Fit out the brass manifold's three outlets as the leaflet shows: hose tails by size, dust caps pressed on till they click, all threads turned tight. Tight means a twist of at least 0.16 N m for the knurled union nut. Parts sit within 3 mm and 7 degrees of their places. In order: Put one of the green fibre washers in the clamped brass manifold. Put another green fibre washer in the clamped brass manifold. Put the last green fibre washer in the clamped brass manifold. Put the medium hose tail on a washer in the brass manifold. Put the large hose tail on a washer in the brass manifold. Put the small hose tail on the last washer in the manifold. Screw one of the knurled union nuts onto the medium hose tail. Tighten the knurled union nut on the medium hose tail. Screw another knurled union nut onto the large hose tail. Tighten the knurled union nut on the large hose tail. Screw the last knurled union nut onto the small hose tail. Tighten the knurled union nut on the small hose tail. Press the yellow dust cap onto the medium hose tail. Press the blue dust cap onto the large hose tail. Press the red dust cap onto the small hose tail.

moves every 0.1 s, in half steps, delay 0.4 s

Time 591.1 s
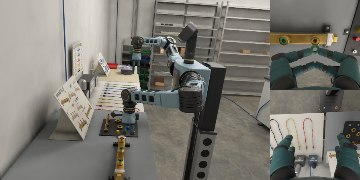C518 R505585643500600500501500400112t519434631i519566631m481566631r481434631e569534684 L497638489501600500498500600010t519513610i519487609m481494608r481506608e556566443

L502514500
L502508500t500497498i500505497m500503498r500496498
L502504500t500499499i500502499m500501499r500499499
Lt500501500i500499500m500499500r500501500
Lt500504500i500497500m500497500r500503500
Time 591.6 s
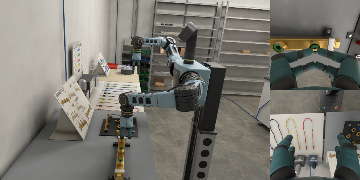C518 R505585643500600500501500400112t519434631i519566631m481566631r481434631e569535684 L495643489501600500498500600010t519513610i519487609m481494608r481506608e554567444

Lt500506501i500494500m500495500r500505500
Lt500507500i500496500m500490500r500510500
Lt500502500m500491501
hold
hold
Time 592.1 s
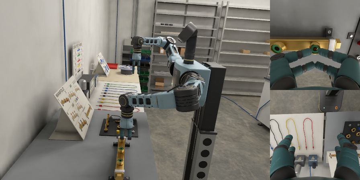C518 R505585643500600500501500400112t519434631i519566631m481566631r481434631e569535684 L495644489500600500498500600016t519517610i519484609m481491608r481509608e554567444

hold
L502488502
L502476502
L502460500
L502450500
L502454500
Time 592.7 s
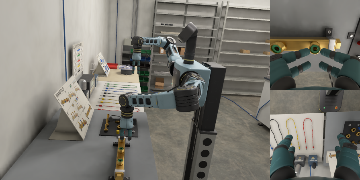C518 R505585643500600500501500400112t519434631i519566631m481566631r481434631e569535684 L495644489500600500498500600021t519519610i519482609m481482609r481517609e554567444

L502462500
hold
L502488500
hold
hold
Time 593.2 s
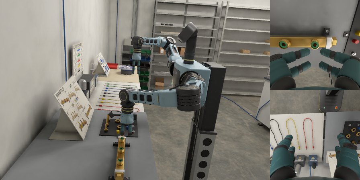C518 R505585643500600500501500400112t519434631i519566631m481566631r481434631e569535684 L495636489500600500498500600021t519519610i519482609m481482609r481517609e556566444

hold
Lr500501501
Lt500505507i500495508m500494508r500506508
Lt500518518i500480519m500480519r500521519
Lt500534520i500463521m500463521r500537521
Lt500538512i500463514m500463514r500537514
Lt500526505i500470505m500470505r500530505
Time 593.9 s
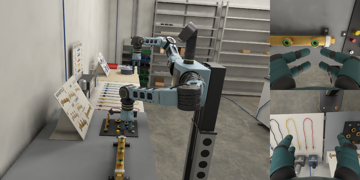C518 R505585643500600500501500400112t519434631i519566631m481566631r481434631e569535684 L495634489500600500498500600021t519519610i519482609m481482609r481518609e556565444

Lt500514500i500484500
hold
hold
L501500506t500495500i500505500m500505500r500494500
L497500510t500488500i500511500m500512500r500488500
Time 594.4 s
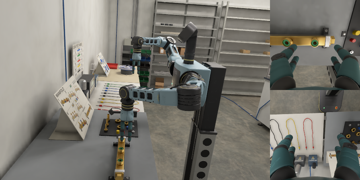C518 R505585643500600500501500400112t519434631i519566631m481566631r481434631e569535684 L495634489500600500498500600108t519563632i519438632m481439632r481562632e556565444

L492500521t500489500i500511500
L489500529t500490499i500510499m500510499r500490499
L485500540t500490499i500510499m500510499r500490499
L481500548t500489500i500511500m500510500r500489500
L478500555t500488500i500512500m500511500r500488500e445480531
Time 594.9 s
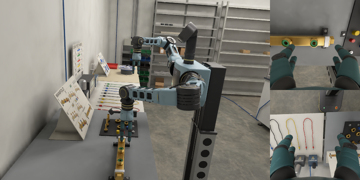C518 R505585643500600500501500400112t519434631i519566631m481566631r481434631e569535684 L495634490500600500498500600095t519555632i519444632m481444632r481556632e554565444

L479500559t500488500i500512500m500512500r500488500
L477500561t500488500i500512500m500511500r500488500
L477500561500500502500t500488500i500512500m500512500r500488500
L477500561t500488500i500512500m500512500r500488500
L477502561t500493500i500512500m500512500r500488500
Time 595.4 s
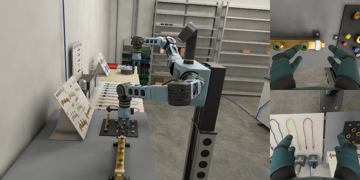C518 R505585643500600500501500400112t519434631i519566631m481566631r481434631e569535684 L490634500501600500498500600062t519538631i519460631m481459631r481540631e545562449

L477500561t500495500i500505500m500507500r500495500
L477500561t500497500i500506500m500506500r500495500
L477502559i500504499m500504499r500497499
L477502559t500494499i500509498m500509498r500491498
L477502561t500498499i500503499m500503499r500497499
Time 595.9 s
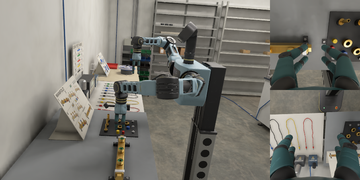C518 R505585643500600500501500400112t519434631i519566631m481566631r481434631e569535684 L485634513500600500498500600031t519523631i519476631m481475631r481524631e534560457

L477502561t500501500i500499500m500500501r500500501e460498551
L477502561i500497501m500498501r500502501e462496553
L477502559
L477504559
L477506559
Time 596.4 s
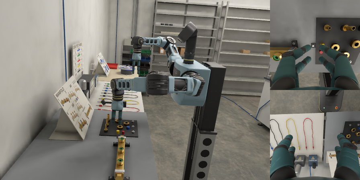C518 R505585643500600500501500400112t519434631i519566631m481566631r481434631e569535684 L480635525501600500498501600022t519519630i519481630m481481630r481519630e525560467

L477506559
L477506559
L478508557
L480508553
L483508546
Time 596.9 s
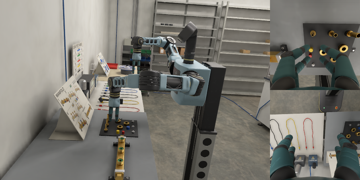C518 R505585644500600500501500400112t519434631i519566631m481566631r481434631e569535685 L474636538500600500498500600025t519521631i519479631m481480631r481520631e518560478

L486508538
L491506527
L494504517
hold
hold
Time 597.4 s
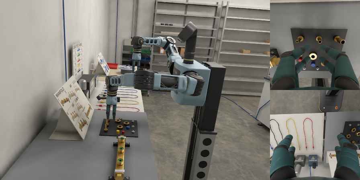C518 R505585644500600500501500400112t519434631i519566631m481566631r481434631e569535685 L470638549501600500498500600025t519521631i519479631m481480631r481520631e513563489

hold
L502500498
hold
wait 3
L504498496
hold
